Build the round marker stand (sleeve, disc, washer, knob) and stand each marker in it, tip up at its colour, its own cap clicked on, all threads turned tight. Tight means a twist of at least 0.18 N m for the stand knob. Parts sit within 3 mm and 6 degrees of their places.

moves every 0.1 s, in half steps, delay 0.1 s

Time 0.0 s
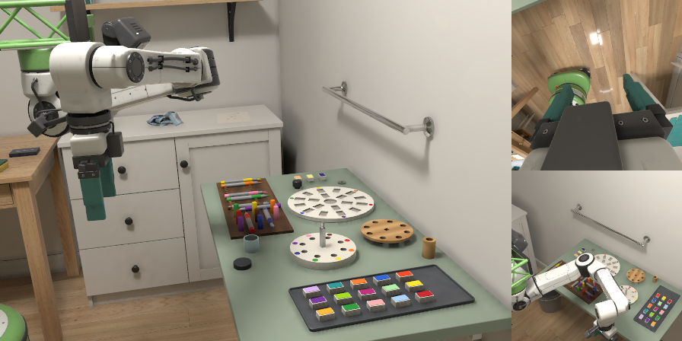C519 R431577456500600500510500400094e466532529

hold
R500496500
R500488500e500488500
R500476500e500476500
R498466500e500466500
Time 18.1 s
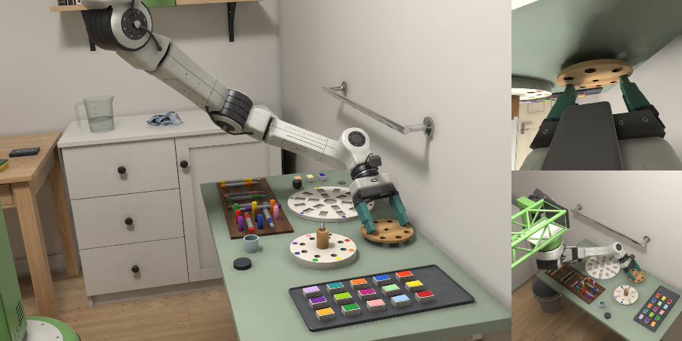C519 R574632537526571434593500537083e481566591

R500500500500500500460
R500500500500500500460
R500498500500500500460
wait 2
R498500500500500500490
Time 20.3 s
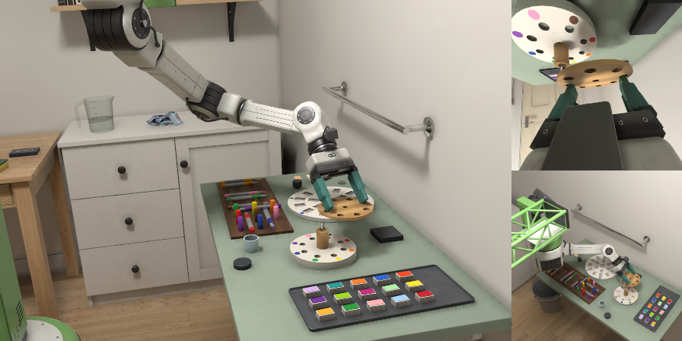C519 R542610523528571435592500539080e461563612

R441512471e471508507
R464526484e482510500
R485520492
hold
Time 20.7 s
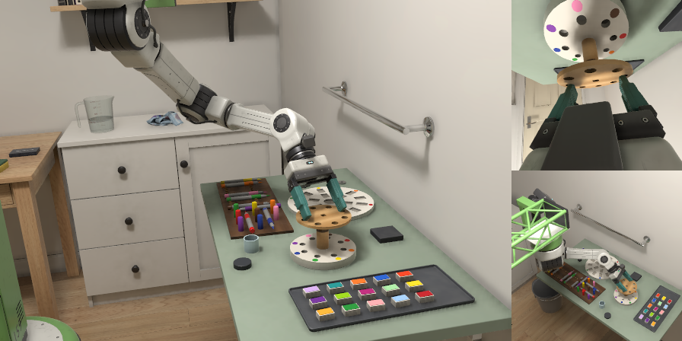C519 R533613518529571435592500540080e456565612

R500500500
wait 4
R500500502
hold
hold
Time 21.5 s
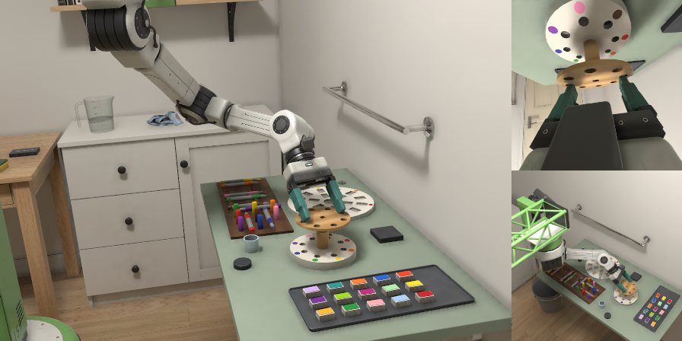C519 R533614518528571435592500540080e456565612

hold
R500502500
R502506498498500500500
R502512498
R500518500
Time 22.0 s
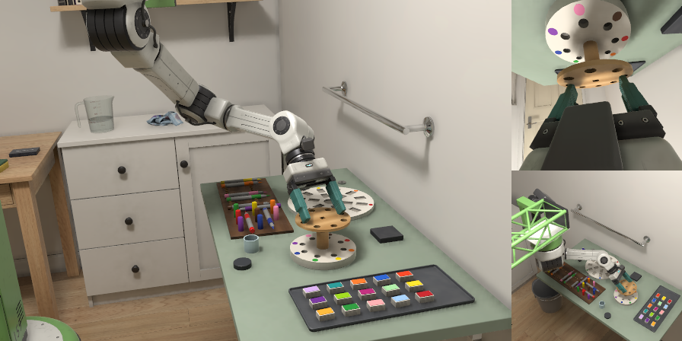C519 R533615518528570435592500540080e455566612

R498518500
R500516500
R500514500
R500510500
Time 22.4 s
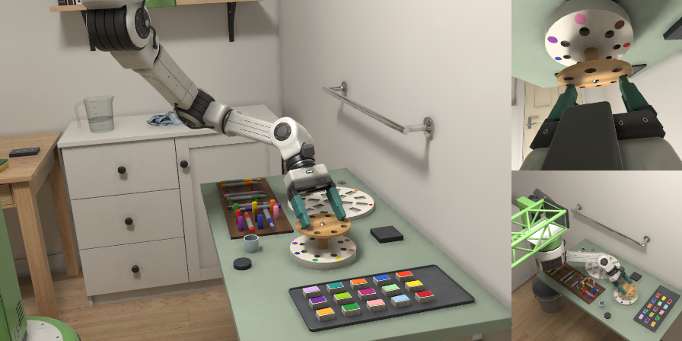C519 R533618518529570435592500540080e454568610

R498510500
hold
hold
R498504500502500500500
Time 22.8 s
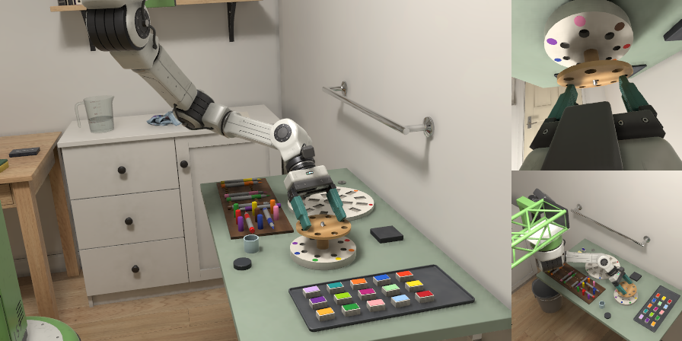C519 R533618518529569434592500540080e454568610

R498498500500500498500
hold
R498496500
hold
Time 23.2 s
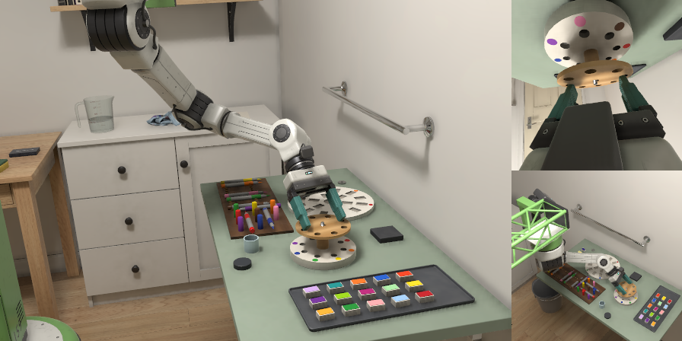C519 R533618518530569434592499540080e453568610

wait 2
R498500500
R498502500
R498504500
R500508500
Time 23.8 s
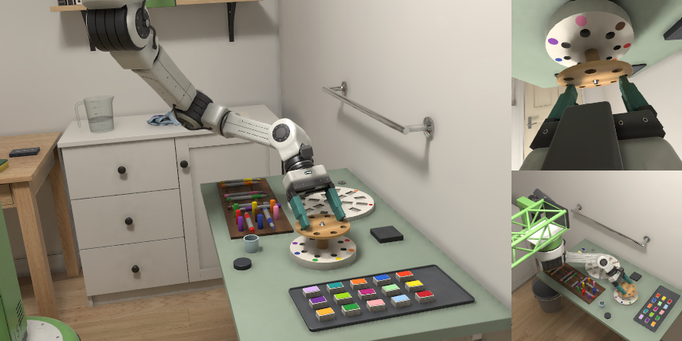C519 R533618518530569434592499540080e453568610

R500508500
hold
hold
hold
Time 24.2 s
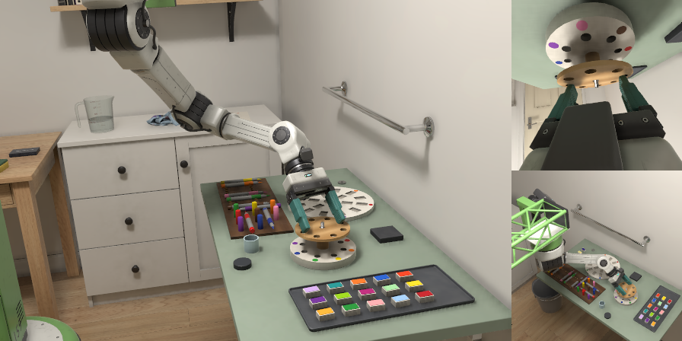C519 R533620518529569434592499540080e453569610

R500500500500500500510
R500500500500500500504
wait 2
R500486504502502500500
R503462512504504502500e518470520
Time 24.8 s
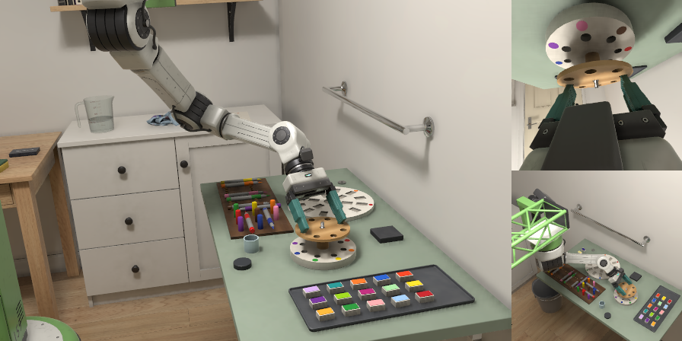C519 R533620518529569434592499540084e453568610

R506454539512514505500e535446532
R512462576523530507500
R519474603531542507460
R524486615535546508460
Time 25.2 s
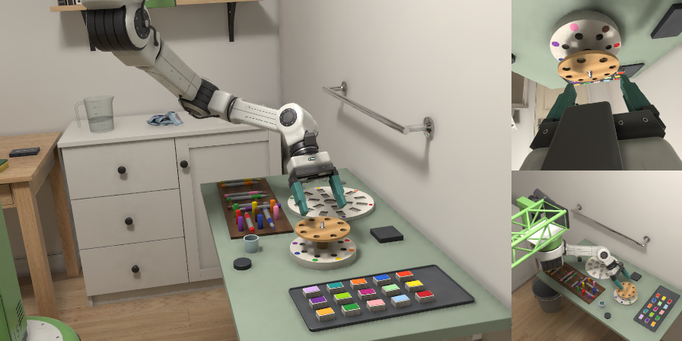C519 R534611530517578440597499525079e462554617

R523498621538546504460e555420516
R525506623538548500500e549426509
R527510626538548498500e544434503
R529512626539548494500e534444502
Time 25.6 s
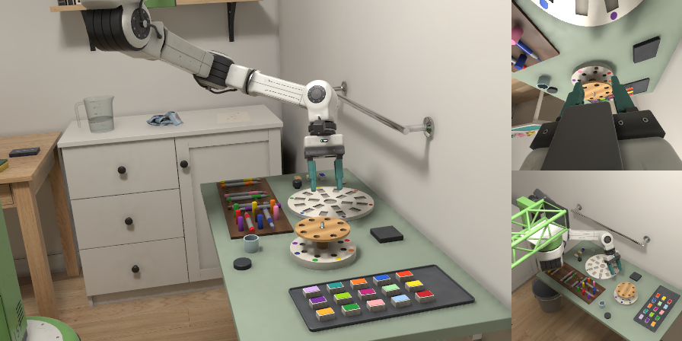C519 R540611556497592461599499489044e473538620

R529514626539548490500e528452501
R531516626538546488500e516460504
R535518624534546484500e510466505
R535520622532548479500e497476510
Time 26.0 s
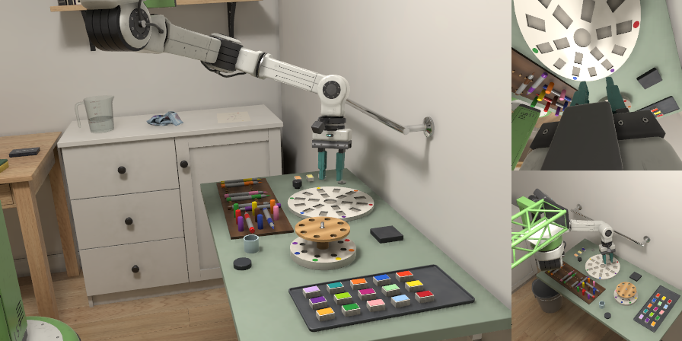C519 R546614584495599490590500456035e476530621

R537520623533548477500e489482513
R537520621531546475500e480490516
R538522619527546473500e472502517
R538526617523546470500e464514518
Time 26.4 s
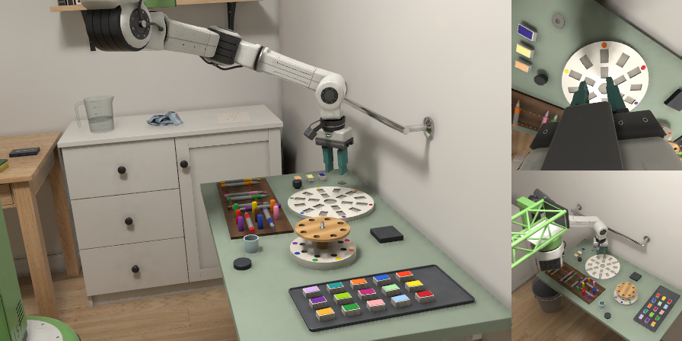C519 R554619610513598512568500427035e473528624

R537528607519544470500e464528514
R534530596517540472500e465538508
R526532575513532475500e474544501
R519536550508522483500e481542494
